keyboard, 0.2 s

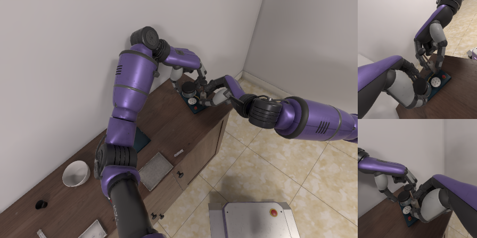R 55 672 521, -70 67 25, 33 0 94, 23, tips 27 56 217, 42 104 219, 11 106 219, -18 75 98, -39 73 89. L -21 678 607, 0 100 0, -95 0 -31, 75, tips 27 -28 218, 42 -129 220, 11 -129 219, -18 -74 98, -39 -73 89. Camera 747, -9 85 51, 99 11 0

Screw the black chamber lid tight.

R> x15 L> z8 thumb -1 0 0 index -1 -5 0 middle 0 -5 0 ring 0 2 6 little 0 2 5
